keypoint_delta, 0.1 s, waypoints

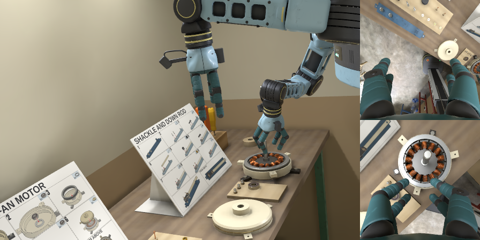R 233 550 1452, -10 95 28, 95 1 30, 40, tips 18 -28 131, 19 28 131, -19 28 131, -19 -28 131. L 26 242 946, 0 100 0, -3 0 100, 112, tips 19 66 131, 19 -66 131, -19 -66 131, -19 66 131. Base. Camera 677, -4 27 96, 99 16 0

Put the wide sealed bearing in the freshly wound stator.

R468501496530508495525507443 L501500500 B500500501
